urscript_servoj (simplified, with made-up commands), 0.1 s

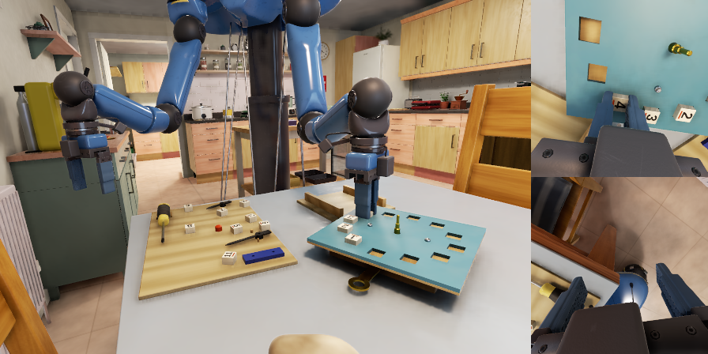R joints -8 28 83 0 -111 7, 589 -149 103, 0 0 -100, 0 -100 0, 94. L joints 35 11 99 0 -110 36, 423 455 53, 0 1 -100, 95 -32 0, 20. Torso joints 655. Base. Camera 1005 506 267, -88 -42 -24, -42 91 -5
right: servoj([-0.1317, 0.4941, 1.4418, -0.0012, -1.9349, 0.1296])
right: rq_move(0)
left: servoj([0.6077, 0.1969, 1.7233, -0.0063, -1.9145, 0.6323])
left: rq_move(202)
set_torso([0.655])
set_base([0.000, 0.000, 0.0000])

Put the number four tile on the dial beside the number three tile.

right: servoj([-0.1339, 0.4980, 1.4355, -0.0025, -1.9343, 0.1314])
left: servoj([0.6089, 0.1920, 1.7076, -0.0057, -1.8969, 0.6309])
left: rq_move(255)
set_base([0.000, 0.000, 0.0001])
